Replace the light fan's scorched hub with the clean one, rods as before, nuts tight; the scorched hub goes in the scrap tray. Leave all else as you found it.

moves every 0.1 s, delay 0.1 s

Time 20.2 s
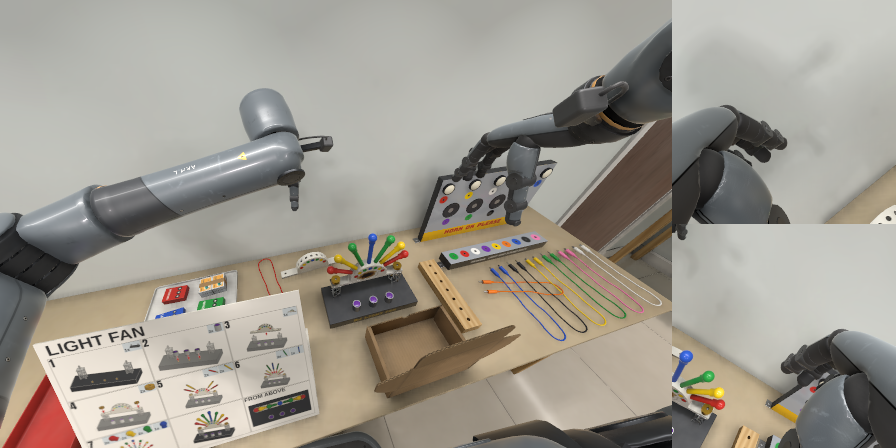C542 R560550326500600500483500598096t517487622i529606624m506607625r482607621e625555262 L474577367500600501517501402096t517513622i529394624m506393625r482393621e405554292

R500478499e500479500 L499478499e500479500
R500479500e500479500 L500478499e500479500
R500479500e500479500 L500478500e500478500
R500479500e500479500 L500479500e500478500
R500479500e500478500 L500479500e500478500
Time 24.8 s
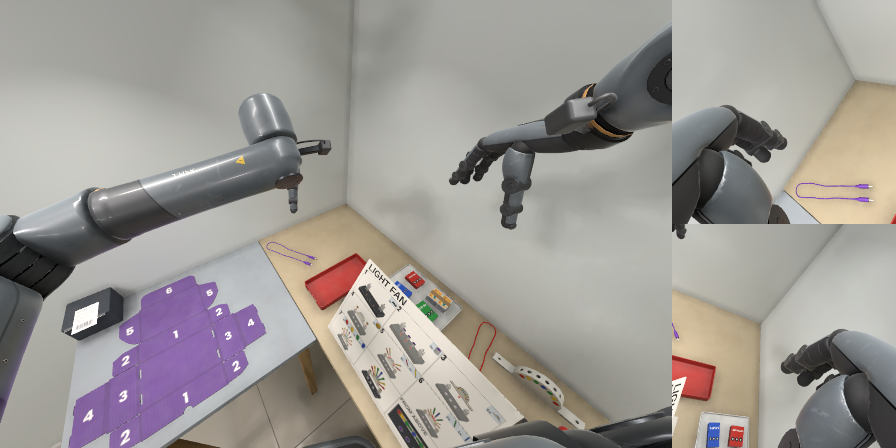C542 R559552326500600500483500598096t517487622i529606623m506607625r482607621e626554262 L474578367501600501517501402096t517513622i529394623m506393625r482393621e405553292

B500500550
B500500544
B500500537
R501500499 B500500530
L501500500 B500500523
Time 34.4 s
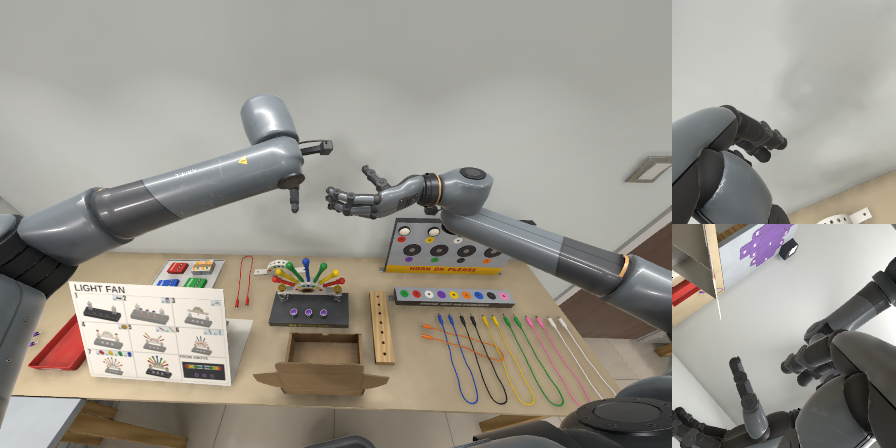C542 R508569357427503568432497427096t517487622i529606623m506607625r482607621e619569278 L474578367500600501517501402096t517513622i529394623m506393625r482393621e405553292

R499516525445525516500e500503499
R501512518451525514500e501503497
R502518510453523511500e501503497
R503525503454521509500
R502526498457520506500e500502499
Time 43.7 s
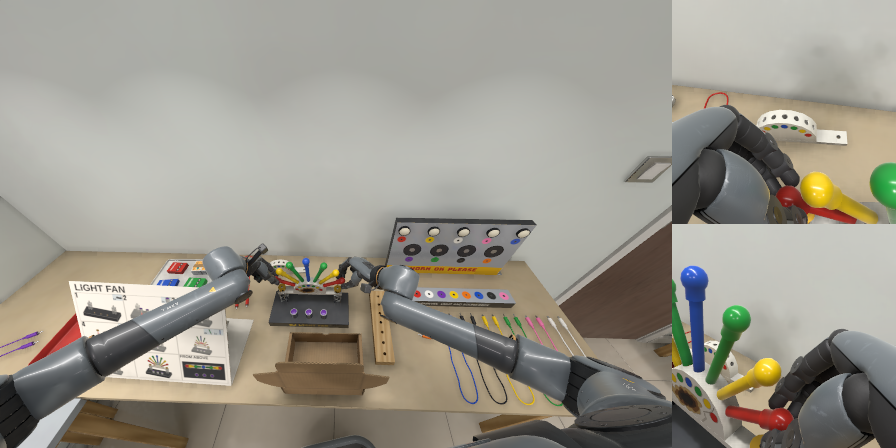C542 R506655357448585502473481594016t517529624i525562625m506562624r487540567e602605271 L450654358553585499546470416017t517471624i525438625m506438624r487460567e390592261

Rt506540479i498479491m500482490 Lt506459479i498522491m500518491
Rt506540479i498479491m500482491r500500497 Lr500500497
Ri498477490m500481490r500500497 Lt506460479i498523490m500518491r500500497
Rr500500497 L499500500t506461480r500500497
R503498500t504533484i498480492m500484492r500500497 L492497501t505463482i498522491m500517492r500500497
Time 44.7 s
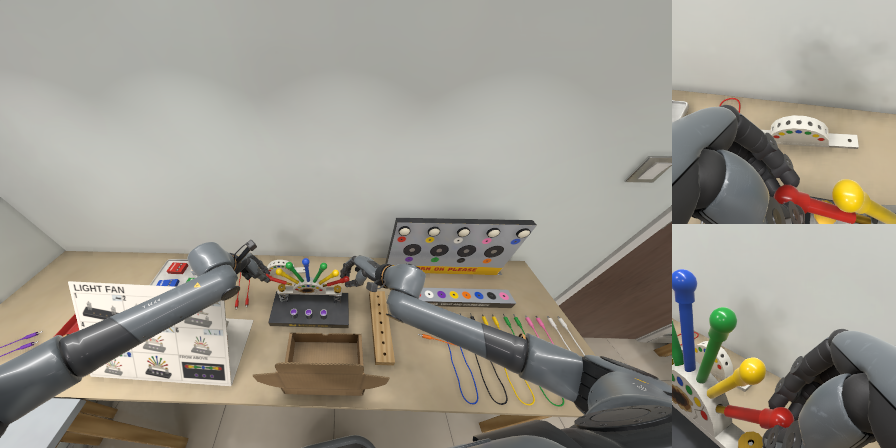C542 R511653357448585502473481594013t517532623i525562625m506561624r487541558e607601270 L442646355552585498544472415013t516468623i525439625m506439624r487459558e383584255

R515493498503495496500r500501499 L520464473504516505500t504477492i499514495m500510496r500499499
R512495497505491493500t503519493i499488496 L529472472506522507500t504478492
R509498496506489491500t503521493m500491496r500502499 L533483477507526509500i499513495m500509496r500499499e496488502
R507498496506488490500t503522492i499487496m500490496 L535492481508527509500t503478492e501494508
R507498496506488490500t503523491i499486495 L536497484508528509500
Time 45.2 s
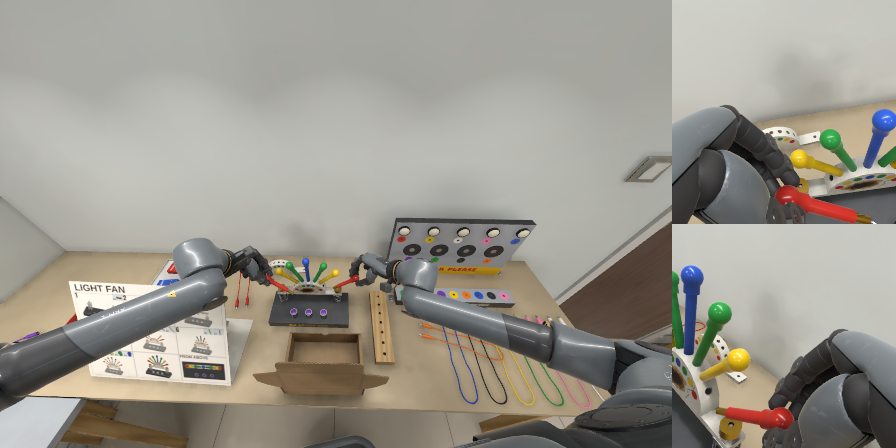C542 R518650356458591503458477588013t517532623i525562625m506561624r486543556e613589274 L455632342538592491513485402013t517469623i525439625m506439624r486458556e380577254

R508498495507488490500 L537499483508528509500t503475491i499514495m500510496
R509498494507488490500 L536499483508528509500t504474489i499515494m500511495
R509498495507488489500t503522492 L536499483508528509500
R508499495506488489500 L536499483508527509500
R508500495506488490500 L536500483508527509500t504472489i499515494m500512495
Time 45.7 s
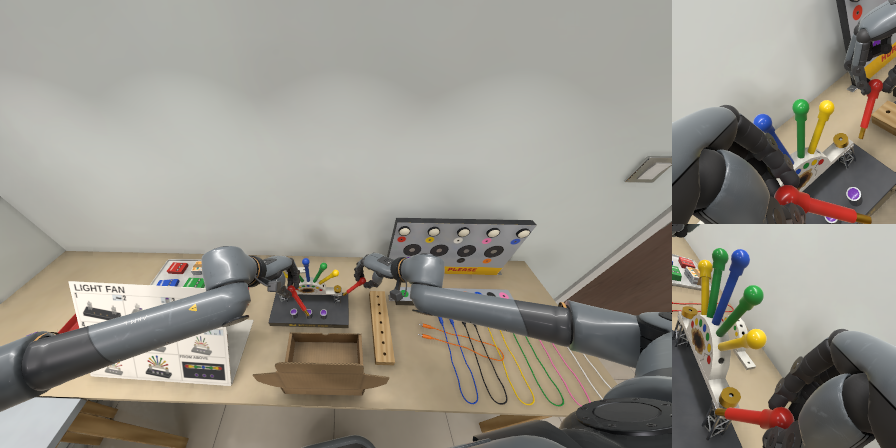C542 R523650353476597508435478572013t517532623i525562625m506561624r486543556e616577279 L474632332515598492462498407013t517469623i525439625m506439624r486457556e384579262

R508500495507488490500 L535500483508528507500t505470487i499517493m500513494
R508501494507488490500t503521493i499487496 L535499482508529505500t505469487
R508502494506488490500 L534499482509528502500e508497515
R508503494506488490500 L533499483510528499500t505470487
R508504494507488489500t503520493i499488495m500491496 L531500483510528496500
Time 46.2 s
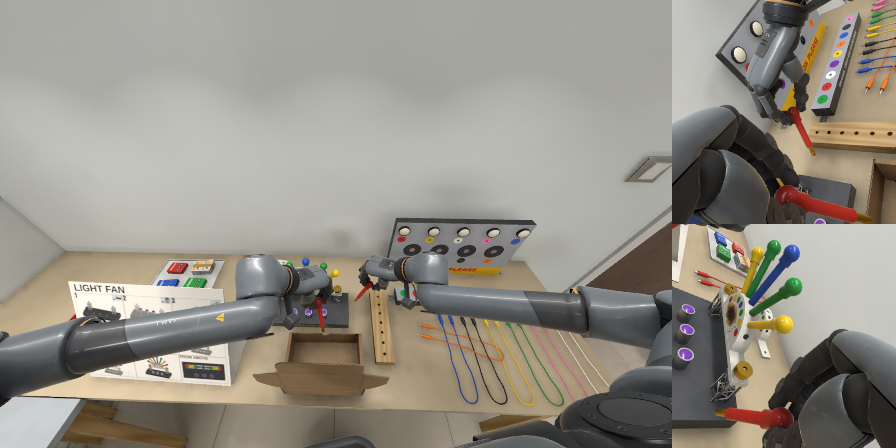C542 R528650351492598517417484553013t517532623i525562625m506561624r486543556e617569281 L492632323504600504420506440013t517468623i525439624m506439624r486457556e389579271

R508505494507488489500t503519493 L530502484509528494500t505471488i499516494m500512495
R508505494506488490500t503519494i499489496m500492497 L530506486508529493500
R508506495506488490500t503520493 L530511488509529493500
R509507495507488490500t503522492i499487496m500490496 L530516491509528494500t504472489
R509507494507488490500e500493502 L529520493508527494500
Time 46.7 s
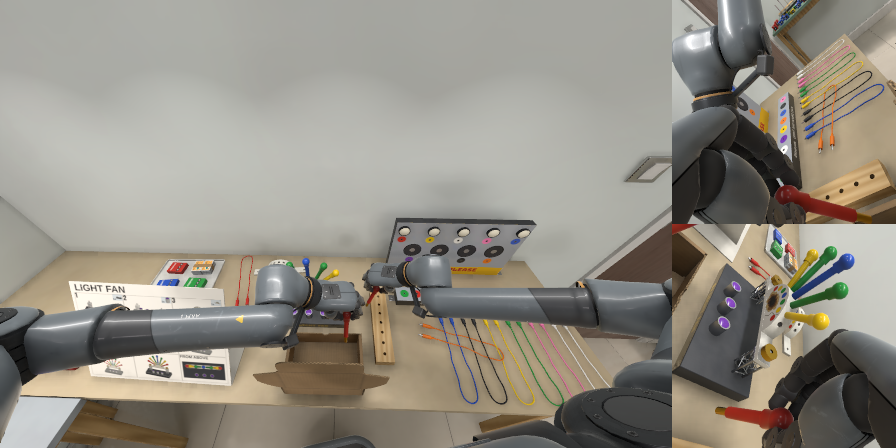C542 R533653348506595529405497531013t517532623i525562625m506561624r486543556e617565282 L510635316520597516403522491013t517468623i525439625m506439624r486457556e396575280

R507505495505491492500 L524520495507523495500
R505503497503493494500 L519517497506518496500t504473489i499515494m500511495
R503503497503494495500 L516516498505516497500e530475526
R504503497504494495500t503520493m500491496 L518517498506517497500e523511511
R505504496504493494500 L523521496507522495500e517551494
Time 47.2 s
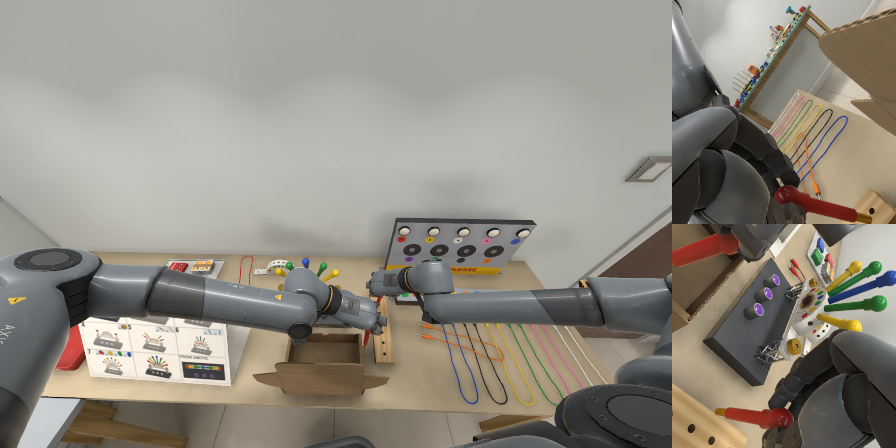C542 R537656346514591539402508516013t517532623i525562625m506561624r486543556e617563283 L522646314534593517409527531013t517469623i525439624m506439624r486457556e411568293

R505506496504493494500 L525523494507525494500
R504508497504494494500 L524522495507523494500
R504510497502495496500 L520521497506519496500
R503511498501497498500 L513520498504512497500
R501509499 L506516499502506498500
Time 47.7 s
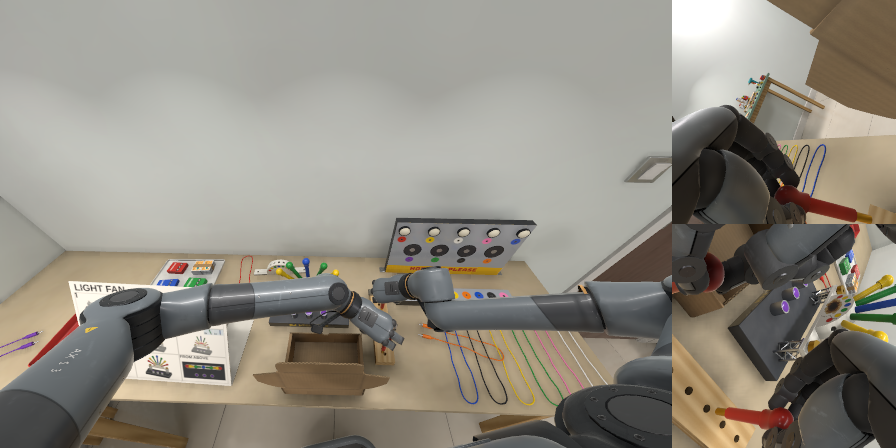C542 R539660345517587546402517506013t517532623i525562625m506561624r486543556e617565283 L535657312548587512431529566013t517469623i525439624m506439624r486457556e424591289

L501509499501502500500
hold
L499500500
R500500500
hold
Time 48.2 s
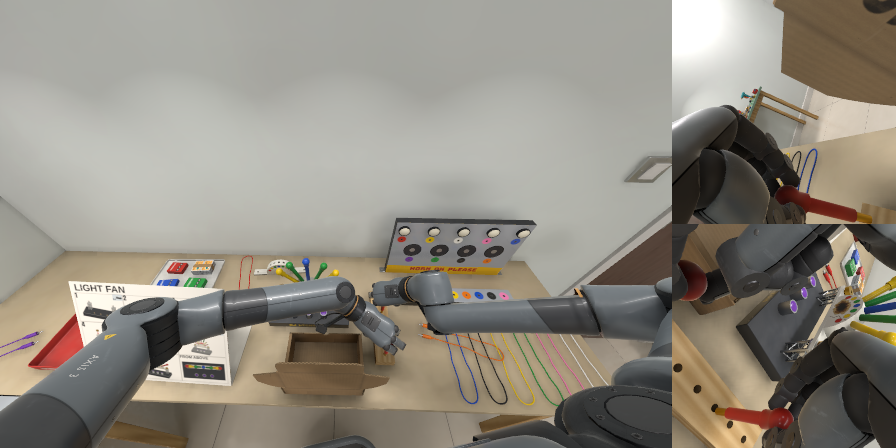C542 R539661345518587547402517506013t517532623i525562625m506561624r486543556e617566283 L536661312549587511433529569013t517469623i525439624m506439624r486457556e426593289

hold
hold
hold
R499501499 L498502500503500500500
R498503499499500501500 L497505501505500500500
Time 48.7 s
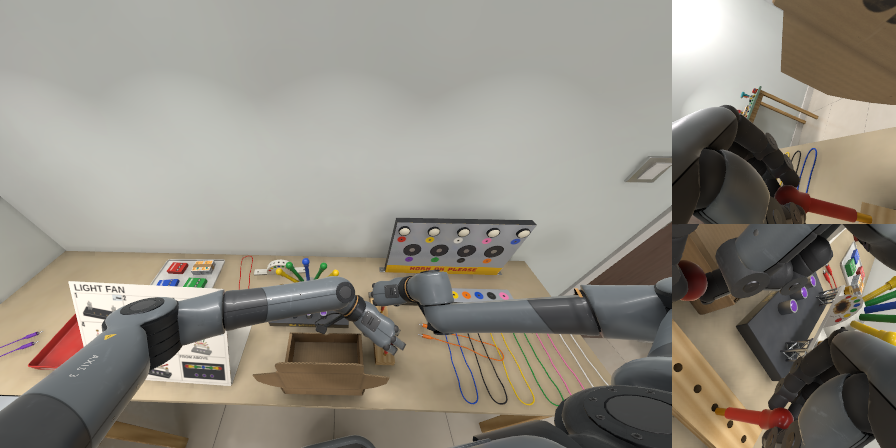C542 R539661345518587547402517506013t517532623i525562625m506561624r486543556e617566283 L535661312549587512433528569013t517469623i525439624m506439624r486457556e425593289

R498504500 L499506501
R498505501 L502506500501500500500
R499505502 L503505500
R500505502 L503505500
R500505501 L502505500
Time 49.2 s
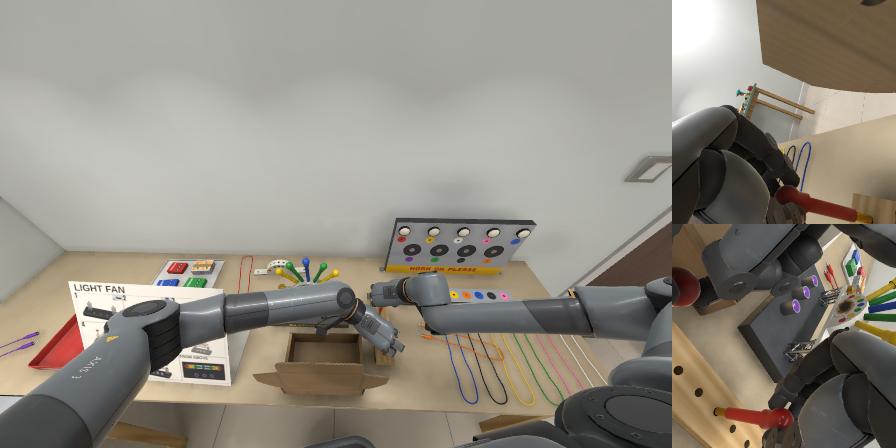C542 R539664345517587546401516506013t517532623i525562625m506561624r486543556e616568284 L536664313548586515433525570013t517469623i525439624m506439624r486457556e426594288

R499505499 L500504500
L499502500
hold
hold
R501503500t502515496i499491497m500494497 L500504500t503479493i499512496m500508497
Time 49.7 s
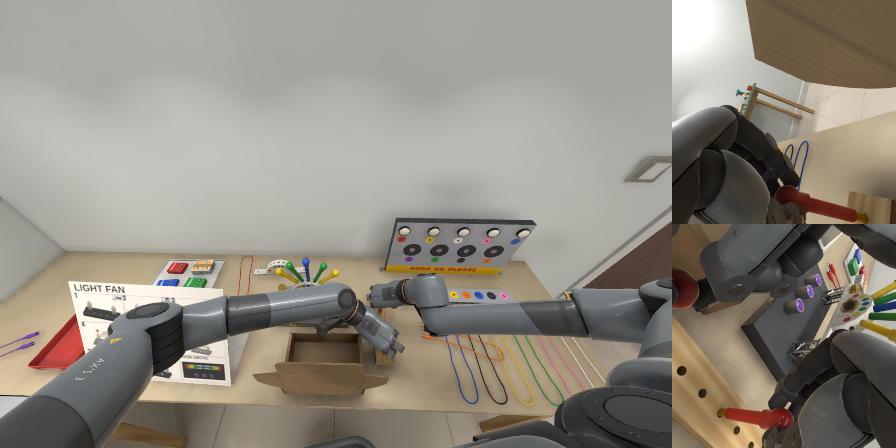C542 R538666345517587546401516506013t517532623i525562625m506561624r486543556e616569284 L536666313549586515433525570013t517469623i525439624m506439624r486457556e426595288

R501507500t501505499i500497499m500498499 L500508500t501493498i500504499m500503499
R501509500t500499500i500501500m500501500 L500509499t500501500i500499500m500499500e504502500
R500508500t500499500m500501500 L500508500t500501500i500499500m500499500
Rt500499500i500502500m500502500 Lt500501500i500498500m500498500
R499500499t500498500i500502500m500502500 L499500499t500502500i500498500m500498500
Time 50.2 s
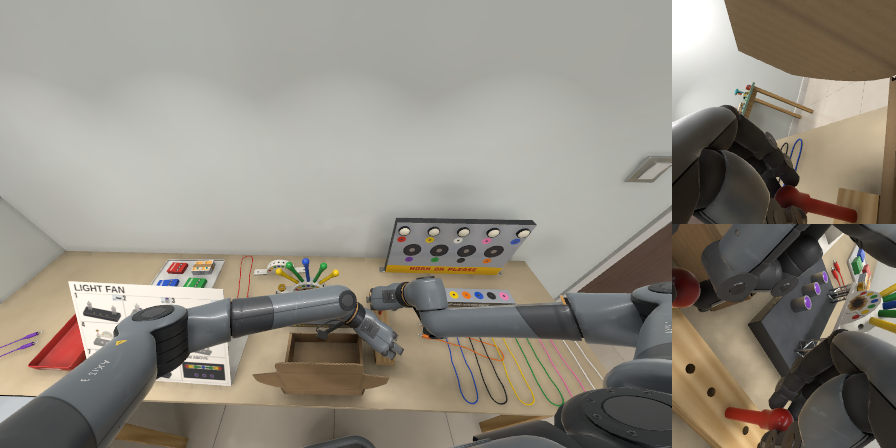C542 R539669345517587546401516506017t517529624i525563625m506562624r486543556e615572284 L536669313549586515433525570017t517471623i525437625m506438624r486457556e428596287

R500498498t500495500i501507500m500507500r500499502 L498499499t500505500i501494500m500494500r500501502
R499496498t500488500i501511500m500513500r500498505 L497496499t500511500i501488500m500487500r500501505
R498491496t500489500i501512500m500513500r500497506 L493488498t500511500i501488500m500487500r500502507
R497486494i501508500r500498507 L488480498r500502506
R495481492499501501500m500503500r500499505 L481475503498497499500m500497500r500501505
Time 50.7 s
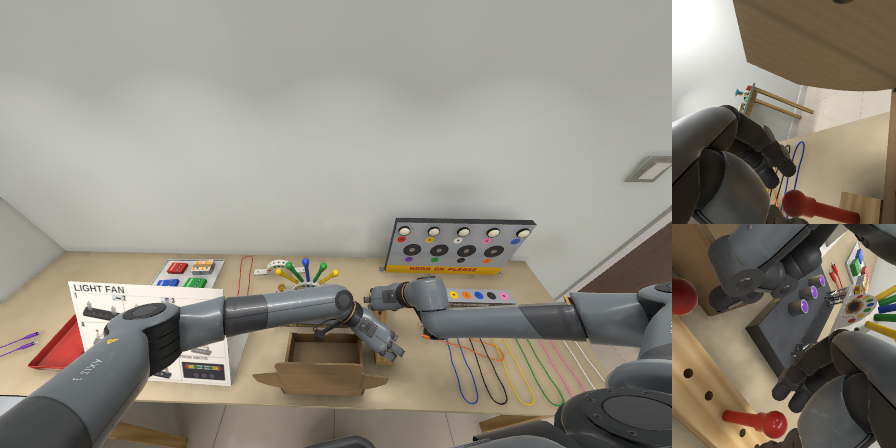C542 R538667344517587546401516506040t517519624i526575625m506575625r487541561e615571283 L533666312548586515433525570040t517481623i526425625m506425624r487459562e425595287

R494479492498503503500r500500504 L475472510495493499500r500500504
R490482498495506508500 L469471518492489499500e469483495
R488487505492509512500 L465471523490486499500e469483493
R488488510490511514500i500499500r500500501 L463470526489485498500e470485490
R488488511490511515500 L463471526489485498500e472485489
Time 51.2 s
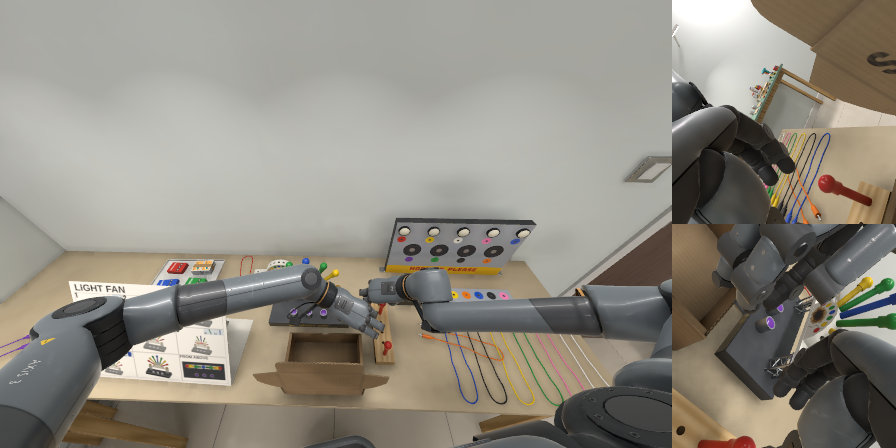C542 R532657343507594534402501517044t517517624i526577625m506577625r487540566e617565283 L516649321547587513421535550044t516484623i526423625m506423624r487460567e406585284

R487487511490511516500 L463470526489485498500e475485489
R487487510490512516500 L464470525489485498500e477484488
R487487510490512516500 L464471525489485498500
R488489509489512516500 L463471526489485499500
R487489509490511516500 L462472526489485499500
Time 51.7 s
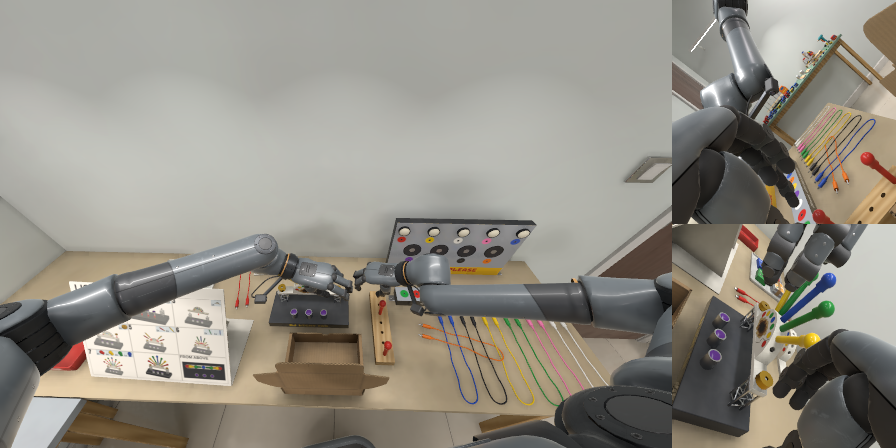C542 R525650348483597516411478541044t517517624i526577625m506577625r487540567e616566284 L496633335547588509412545517044t516484623i526423625m506423624r487460567e394576278

R487489510490512516500 L461474526488483498500e483482489
R488489510490512516500 L459483525486480497500e484485487
R488488509490511515500 L457492524484478498500e486488486
R488489509490512515500 L456503521483476498500e488492486
R487490509490512516500 L458512518483476497500e490493488
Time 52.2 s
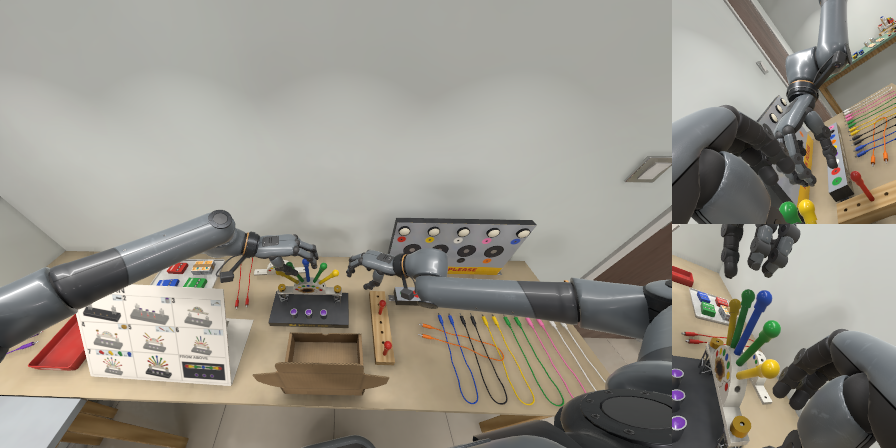C542 R517644353457590504432464564044t517517624i526577625m506577625r487540567e615573283 L473625348548587503417547470044t516484623i526423625m506423624r487460567e386569271

R488490509491511515500 L459517517483476497500
R489490509492511514500 L460517517483476498500
R489492507492510512500 L464517514484477499500e494502489
R490495506493508511500 L469516512487480499500e496501493
R489501504496505508500 L481517509491485499500
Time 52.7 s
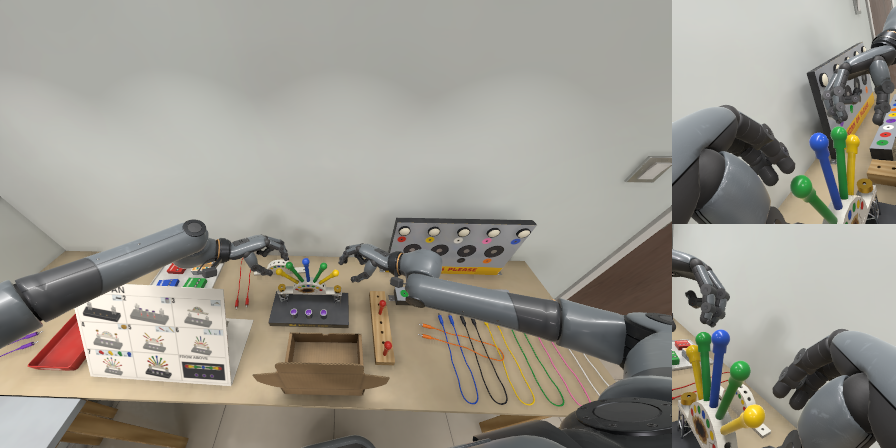C542 R510639357437578501453462580044t517517624i526577625m506577625r487540567e614584278 L454633355552585499439536429044t516484623i526423625m506423624r487460567e383567266

R489507502498503504500 L493517506494491499500
R493506501 L500513502497496500500
R498502501
hold
R500499499
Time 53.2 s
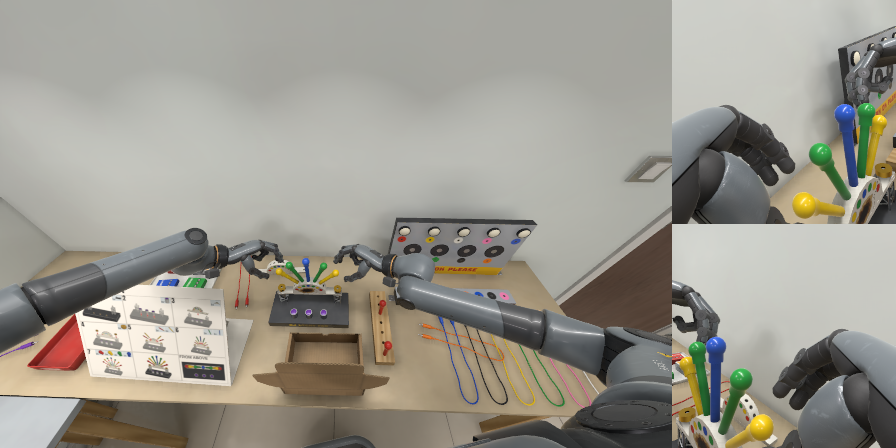C542 R506640358433574501458462582044t517517624i526577625m506577625r487540567e610592276 L451639358553585498449530420044t516484623i526423625m506423624r487460567e383568266

hold
hold
R493506500501501500500t500506500i499493500m500494500 L504507500t500494500i499506500m500505500
R487511499502501499500t500511500i499488500m500489500 L509514500501499500500t500489500i499512500m500511500
R487511499501501499500t500512500i499486499m500488500 L510515499t500488500i499512500m500511500
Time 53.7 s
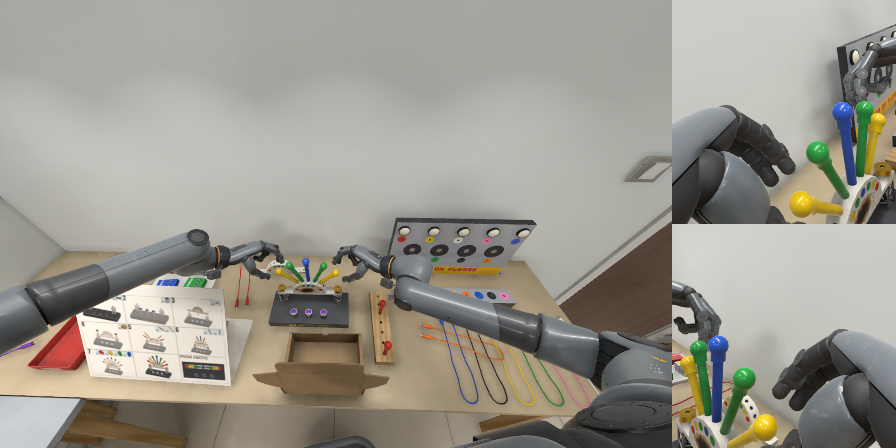C542 R504643357434575502459461582034t517521624i526571625m506572625r487540567e607597275 L453641358553585499449531420035t516479623i526428625m506428624r487460567e384570267

R491508500t500511500i499493499m500488500 L507510499t500489500i499512499m500512500
R496505499t500509500i499493500m500495500 L504505500t500491500i499506499m500505500
R499502499t500498500i500500501m500495500 Lt500498500i500501500m500505500
Rt501511496i499493498m500495497r500500499 Lt501494498i500504499m500502499
Rt503525490i499486494m500488494r500500497 Lt503478492i499513496m500510495r500500498
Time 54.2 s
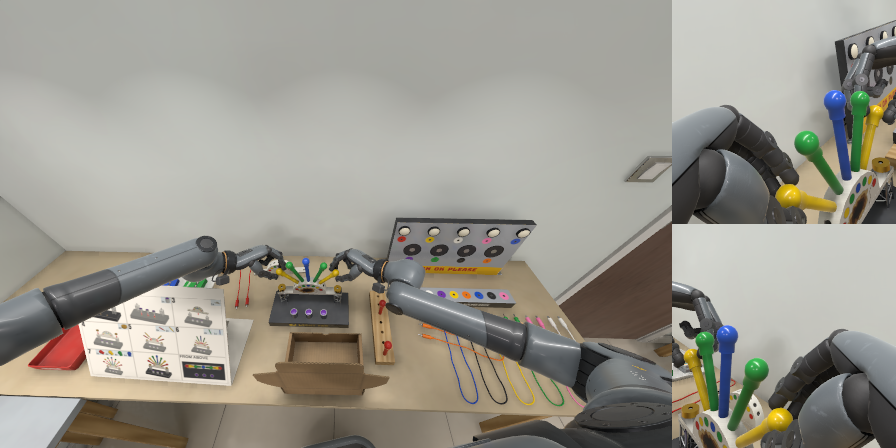C542 R501645358434575503459461582017t517529624i525563625m506561625r487540567e605600275 L455644358553585500449531420017t516470624i525437625m506438625r487460567e385572268

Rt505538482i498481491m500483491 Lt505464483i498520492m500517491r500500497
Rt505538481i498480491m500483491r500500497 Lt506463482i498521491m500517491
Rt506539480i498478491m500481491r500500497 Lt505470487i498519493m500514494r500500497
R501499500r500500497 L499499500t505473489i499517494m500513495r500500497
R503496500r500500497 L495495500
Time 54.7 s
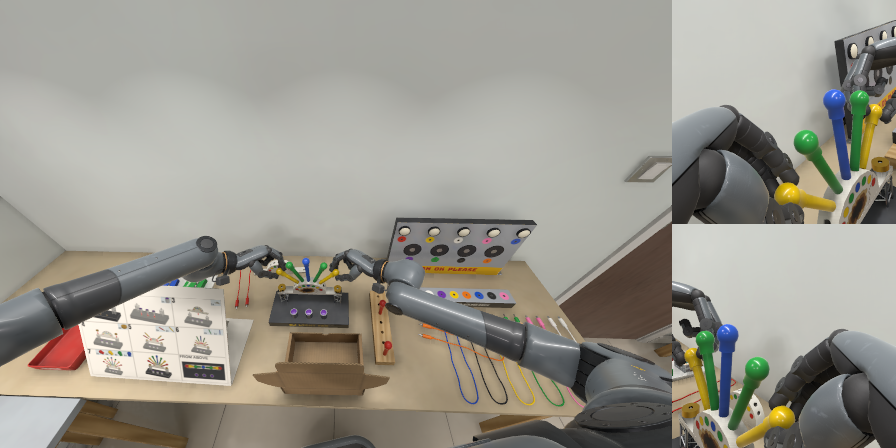C542 R501645358434575503459461582012t516533622i525562624m506561624r487540562e605600274 L455644358553585499449531420013t516468623i525438625m506439624r487460562e385572268

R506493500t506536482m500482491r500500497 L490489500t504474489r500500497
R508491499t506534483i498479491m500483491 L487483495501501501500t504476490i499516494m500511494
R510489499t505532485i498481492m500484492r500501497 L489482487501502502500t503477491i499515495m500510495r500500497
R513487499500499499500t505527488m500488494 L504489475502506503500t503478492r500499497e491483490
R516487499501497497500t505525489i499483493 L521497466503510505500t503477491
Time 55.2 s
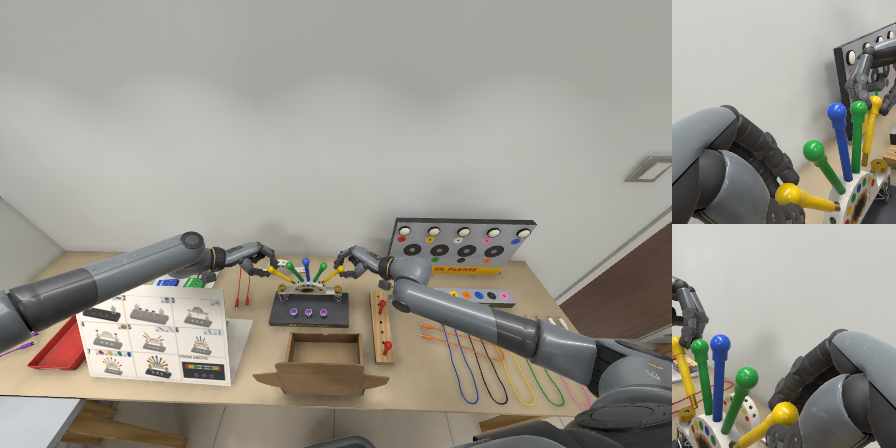C542 R506640357434575503459461582008t516535622i525561624m506558623r487541558e610594275 L451637352550586499445531423013t516468623i525438625m506440624r487459558e381565263

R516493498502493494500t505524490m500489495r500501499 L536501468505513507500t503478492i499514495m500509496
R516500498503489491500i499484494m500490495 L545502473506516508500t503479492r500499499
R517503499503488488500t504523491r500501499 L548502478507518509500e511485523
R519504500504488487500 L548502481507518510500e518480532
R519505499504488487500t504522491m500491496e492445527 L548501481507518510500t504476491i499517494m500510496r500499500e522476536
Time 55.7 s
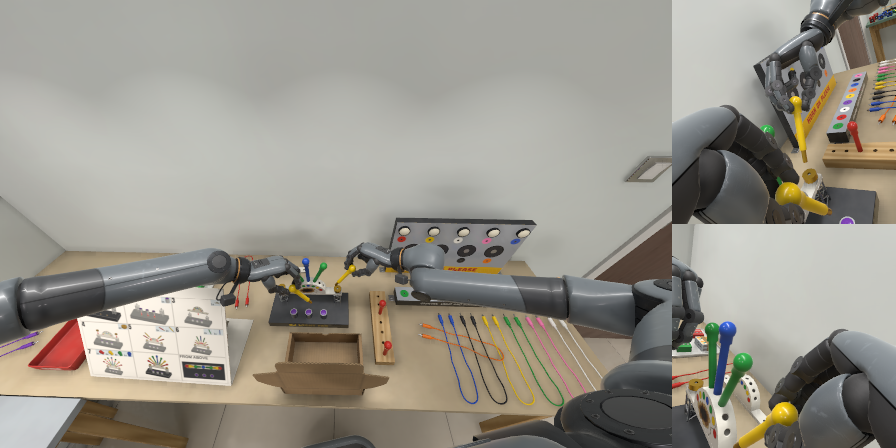C542 R515640356449586497438465570009t517534622i525561624m506558623r486542556e614566288 L474639337535593496421528446013t516468623i525437625m506440624r487458556e385557272

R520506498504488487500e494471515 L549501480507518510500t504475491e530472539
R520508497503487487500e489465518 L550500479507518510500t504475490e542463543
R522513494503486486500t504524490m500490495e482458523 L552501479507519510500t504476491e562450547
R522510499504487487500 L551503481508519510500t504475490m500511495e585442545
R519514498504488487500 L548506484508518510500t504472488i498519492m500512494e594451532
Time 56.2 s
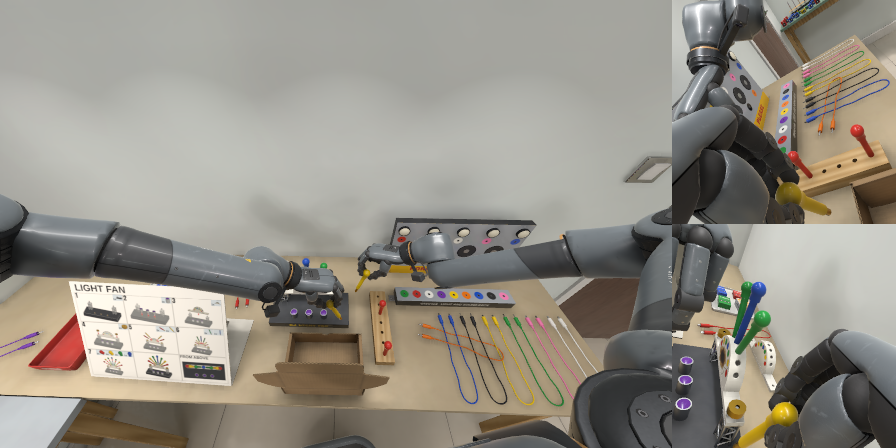C542 R527644355471596495417478552009t517534622i525561624m506558623r486542556e607547298 L501641326517599500403517481012t516468623i525437625m506441624r486457557e414535295

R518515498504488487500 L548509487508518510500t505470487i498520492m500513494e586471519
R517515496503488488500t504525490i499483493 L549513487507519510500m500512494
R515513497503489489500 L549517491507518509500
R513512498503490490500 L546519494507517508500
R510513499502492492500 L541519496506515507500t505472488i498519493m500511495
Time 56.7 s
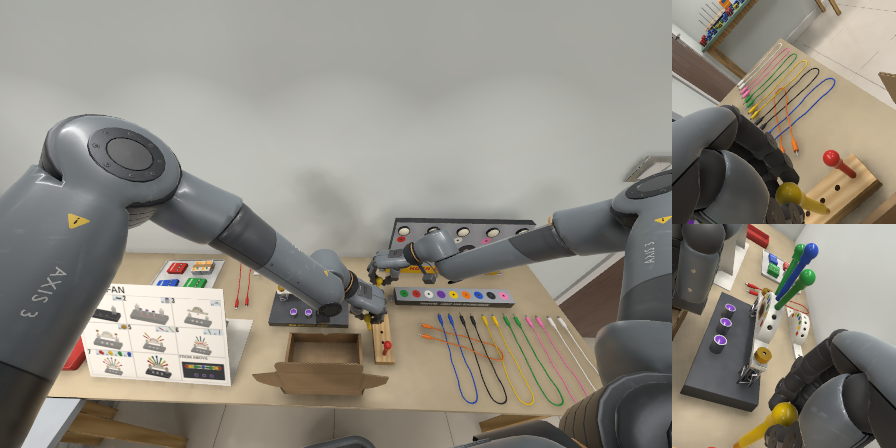C542 R537652355493600498405494532009t516534622i525561624m506558623r486542556e601542303 L526649321500599510401498515012t516468623i525438625m506441623r486457557e449533302

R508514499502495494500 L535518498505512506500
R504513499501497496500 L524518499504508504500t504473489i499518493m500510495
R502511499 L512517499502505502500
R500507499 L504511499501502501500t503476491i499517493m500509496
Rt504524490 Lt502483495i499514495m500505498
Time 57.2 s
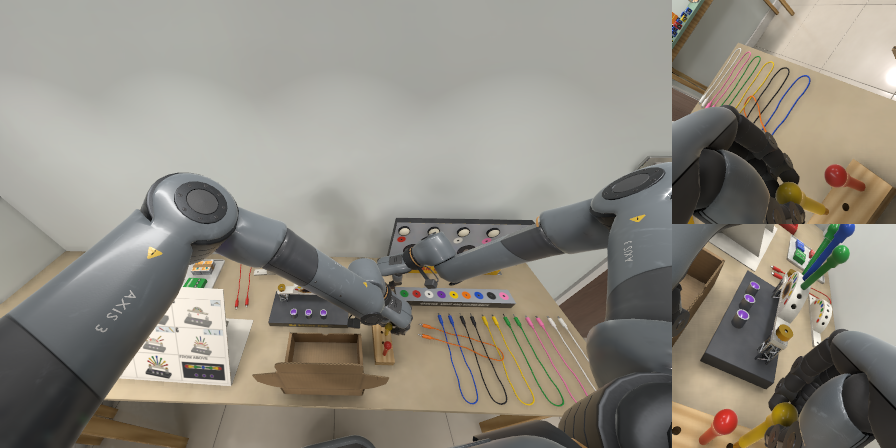C542 R539658354500600499404500527009t516534622i525561624m506558623r486542556e599544305 L537658321494599516405490529012t517468623i525437625m506441623r486457557e456547303

hold
Lt503482494
hold
hold
Lt503480493i499515495m500506498
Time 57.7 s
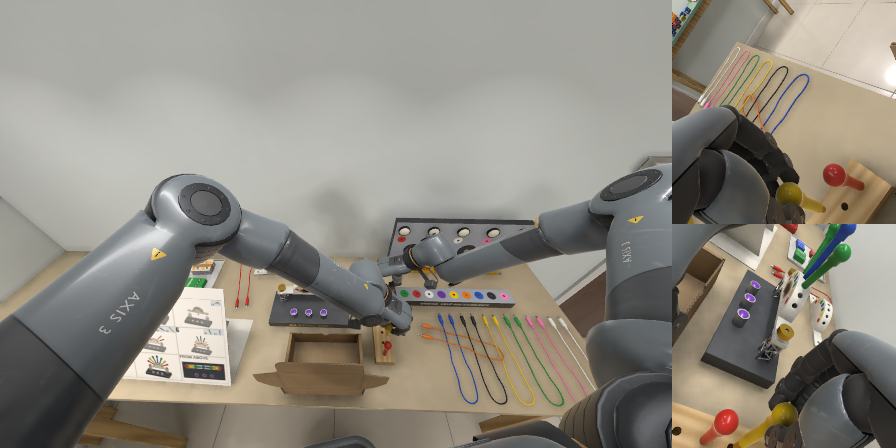C542 R539658354500600500404500527009t516534622i525561624m506558623r486542556e599544306 L537658321494598516405490528012t516468623i525437625m506442623r486457557e456546303

L500500500t503479492m500506497
Li499516494
hold
hold
hold
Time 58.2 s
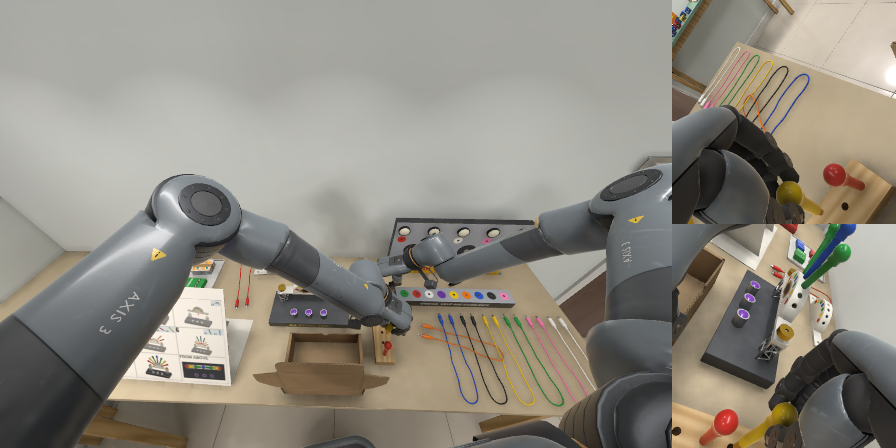C542 R539658354500600500404500527009t516534622i525561624m506558623r486542556e599544306 L537658321494598516405490528011t516467623i525437625m506442623r486457557e456547303

hold
hold
hold
Lt503479492i498518493m500505498
hold
hold
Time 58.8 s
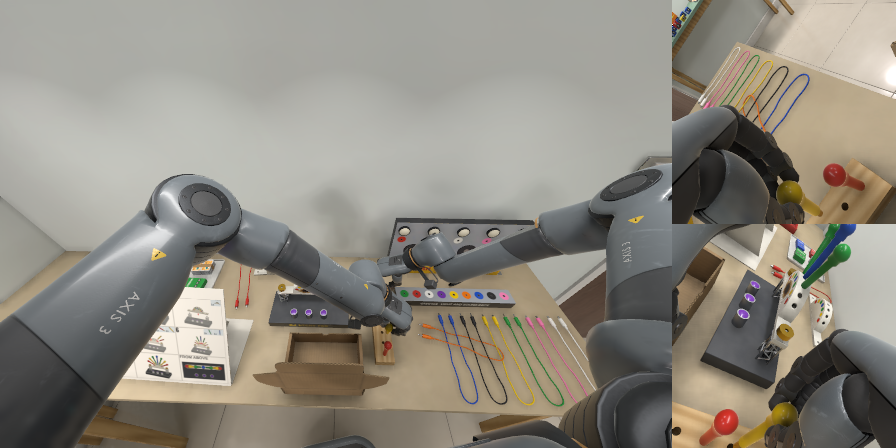C542 R539658354500600500404500527009t516534622i525561624m506558623r486542556e599544306 L537658321494598516405490528011t516467623i525436625m506442623r486457557e456547303

hold
Rt505524490i499482493m500491496
hold
hold
hold
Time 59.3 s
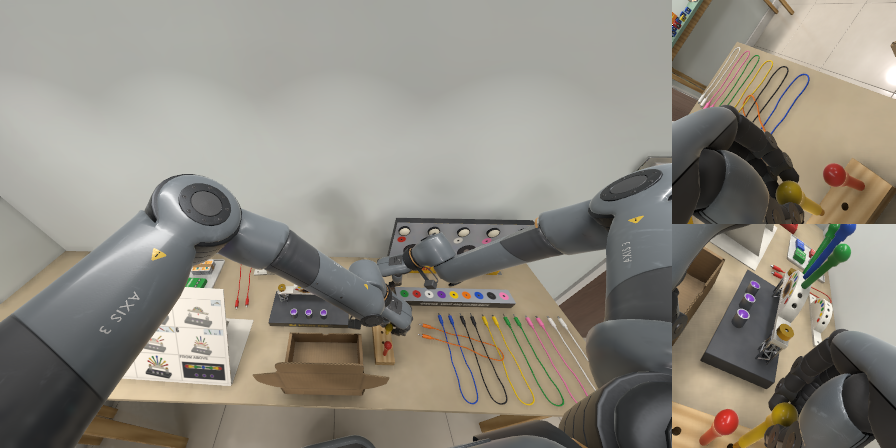C542 R539658354500600500404500527009t517534622i525561624m506558623r486542556e599544306 L537658321494598516405490528011t516467623i525436625m506442623r486457557e456547303

hold
hold
Lt504480493
Rt504523491
hold
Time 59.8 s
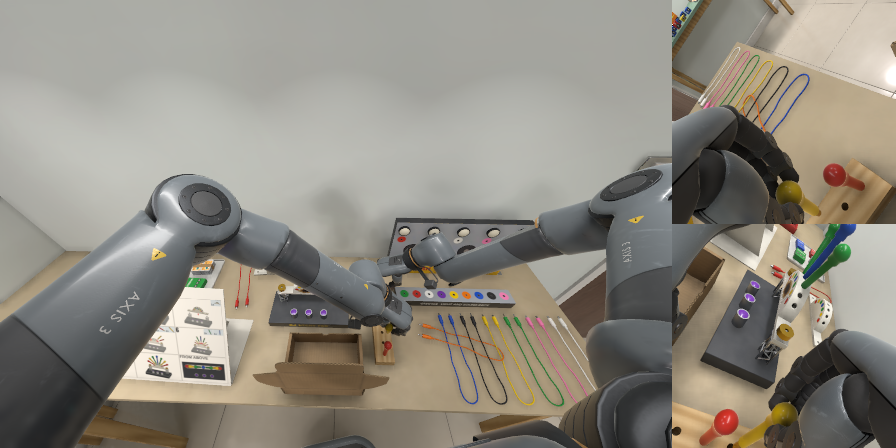C542 R539658354500600500404500527009t517534622i525561624m506558623r486542556e599544306 L537658321494598516405490528011t517467623i525436625m506442623r486457557e456547303

hold
hold
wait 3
Lt502481493m500504498
Rm500492497
hold
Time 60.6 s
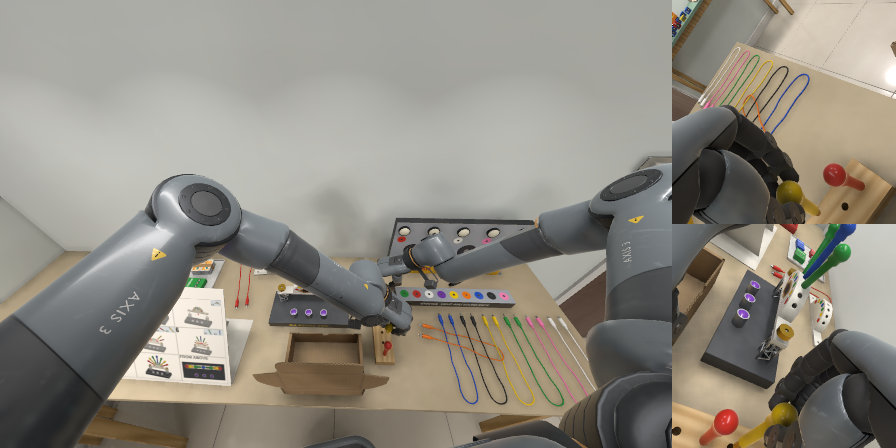C542 R539658354500600500404500527009t517534622i525561624m506558623r486542556e599544306 L537658321494598516405490528011t517467623i525436625m506442623r486457557e456547303

hold
Rt504522492i499483493
hold
hold
Rt504521492m500493497
